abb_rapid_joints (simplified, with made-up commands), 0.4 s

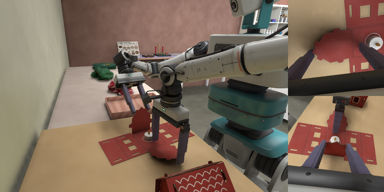R joints 45 54 -34 100 -73 85 -57, 449 -177 106, -1 71 -70, 100 3 1, 57. L joints 103 11 -111 91 104 -70 78, 439 1 26, 0 -3 -100, 4 -100 3, 128. Torso joints 339. Base. Camera 757 411 394, -46 -83 -33, -88 48 1
T_ROB_R: MoveAbsJ [45.1,54.3,-33.7,100.4,-73.2,85.3,-56.7], v10, fine, tool0;
T_ROB_R: g_MoveTo 57.4;
T_ROB_L: MoveAbsJ [103.0,10.7,-111.3,91.3,103.5,-69.9,77.9], v10, fine, tool0;
T_ROB_L: g_MoveTo 128.0;
Set_torso [339.0];
Set_base [0.0,0.0,0.0];

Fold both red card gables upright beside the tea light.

T_ROB_R: MoveAbsJ [45.3,54.0,-34.3,100.2,-73.9,85.7,-56.3], v20, fine, tool0;
T_ROB_R: g_MoveTo 54.7;
T_ROB_L: MoveAbsJ [107.2,10.1,-105.6,89.3,109.2,-71.8,76.7], v200, fine, tool0;
Set_torso [337.5];
Set_base [-0.2,0.0,0.0];
